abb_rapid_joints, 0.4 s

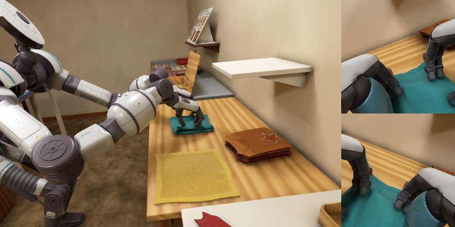R joints 99 39 -59 95 49 -68 54, 897 -124 51, 5 25 -97, 100 -1 5, 41, tips 22 27 153, 30 89 154, 6 89 154. L joints 85 14 -36 92 27 -83 44, 896 -18 50, 5 -26 -96, -100 0 -5, 40, tips 21 -28 153, 30 -88 155, 6 -88 155. Torso joints 289. Base. Camera 763 -1008 493, 5 92 -40, 99 -8 -7
T_ROB_R: MoveAbsJ [98.9,39.4,-58.7,94.8,48.8,-67.7,53.6], vmax, fine, tool0;
T_ROB_R: g_MoveTo 40.8;
T_ROB_R: Set_thumb [21.5,27.4,153.0];
T_ROB_R: Set_index [30.1,88.6,154.3];
T_ROB_R: Set_middle [5.6,88.7,154.5];
T_ROB_L: MoveAbsJ [85.5,14.4,-36.4,91.8,26.8,-83.4,44.2], vmax, fine, tool0;
T_ROB_L: g_MoveTo 40.5;
T_ROB_L: Set_thumb [21.0,-27.5,153.3];
T_ROB_L: Set_index [30.0,-88.4,154.9];
T_ROB_L: Set_middle [5.9,-88.4,154.8];
Set_torso [289.5];
Set_base [0.0,0.0,0.0];

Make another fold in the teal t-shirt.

T_ROB_R: MoveAbsJ [97.9,39.3,-58.8,94.6,48.0,-66.9,53.7], vmax, fine, tool0;
T_ROB_R: g_MoveTo 41.1;
T_ROB_R: Set_thumb [21.5,27.2,153.0];
T_ROB_R: Set_index [30.0,88.4,154.3];
T_ROB_R: Set_middle [5.7,88.0,154.4];
T_ROB_L: MoveAbsJ [84.6,14.4,-36.6,91.6,26.3,-82.4,44.2], vmax, fine, tool0;
T_ROB_L: g_MoveTo 40.3;
T_ROB_L: Set_thumb [21.2,-27.3,153.3];
T_ROB_L: Set_index [30.0,-88.5,154.9];
T_ROB_L: Set_middle [5.9,-88.5,154.8];
